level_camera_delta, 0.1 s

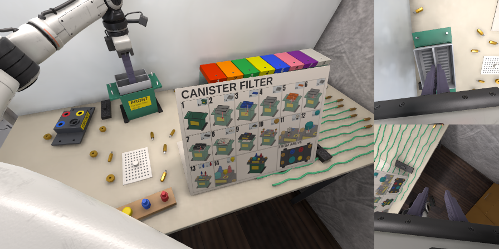R 585 191 146, 1 100 1, 65 0 -76, 46. L -215 352 546, 0 100 0, 42 0 -91, 4. Base. Head 23 49. Camera 511, 0 75 66, 100 0 0

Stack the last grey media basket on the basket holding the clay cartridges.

R500500500 L500515500500500500496 B500500500
